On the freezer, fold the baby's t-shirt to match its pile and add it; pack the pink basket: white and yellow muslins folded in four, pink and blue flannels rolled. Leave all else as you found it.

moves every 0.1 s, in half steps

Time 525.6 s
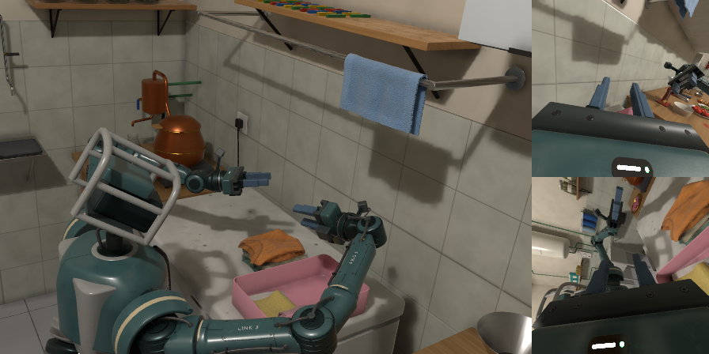C522 R534654566430517569545586524043e537668467 L515653621597482486486500401037e388648639

R502476491491510529500e496496476
R502478491491510526500
R501486496494506516500
hold
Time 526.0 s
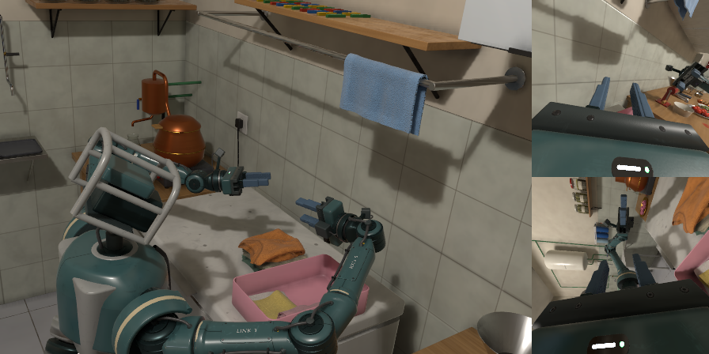C522 R535649564433508573529594516043e536668463 L514653621597482486486500401037e388648639

R500500500
hold
hold
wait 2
R497496500499500504500
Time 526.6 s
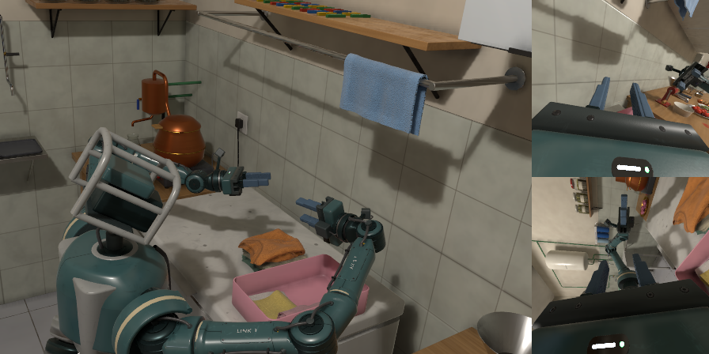C522 R535649564432508573529594516043e536668463 L515653621597482486486500401037e388648639

R496488499497502510500
R493480496495502519500
R490470497493500531500e496492492
R488464495489500538500e496490489
